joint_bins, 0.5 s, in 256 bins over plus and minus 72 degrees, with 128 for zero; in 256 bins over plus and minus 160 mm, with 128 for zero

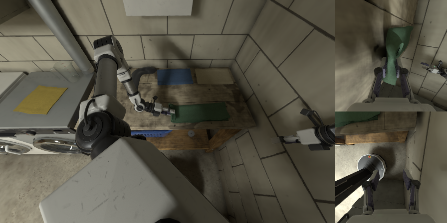R joints 132 1 97 24 -38 -66, 581 -195 1045, 1 26 -97, 71 -68 -18, 60. L joints 104 57 120 95 -52 -115, 421 322 892, 64 -63 -43, 31 -30 90, 21. Torso joints 751. Camera 106 51 1550, 39 38 -84, 70 -72 0

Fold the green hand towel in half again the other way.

128 128 128 128 128 128 160 137 132 133 130 137 127 152 128
